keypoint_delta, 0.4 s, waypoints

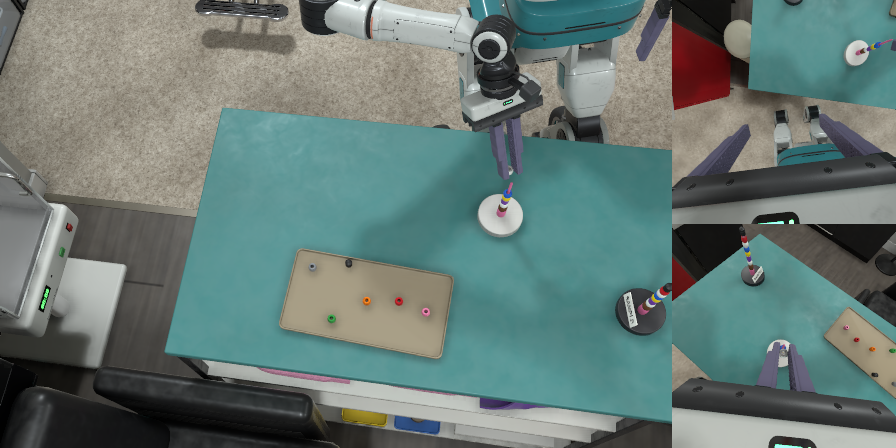R 238 1207 606, 19 87 -46, -92 0 -39, 16. L 529 1085 771, 0 100 0, -99 0 -14, 128. Base. Camera 2194, -6 92 39, 100 6 0

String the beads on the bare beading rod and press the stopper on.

R507504483485500494514500506 L501500500 B501500500
